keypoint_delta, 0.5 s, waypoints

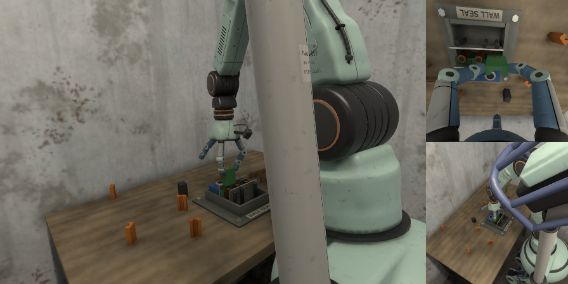R 23 264 747, -2 100 -3, -97 -2 -22, 97, tips 0 -30 146, 25 14 147, -97 56 127. Base. Camera 397, -1 24 97, 100 6 0

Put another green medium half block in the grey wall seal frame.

R502510501486500496515501505t500506498i495492497m500500500
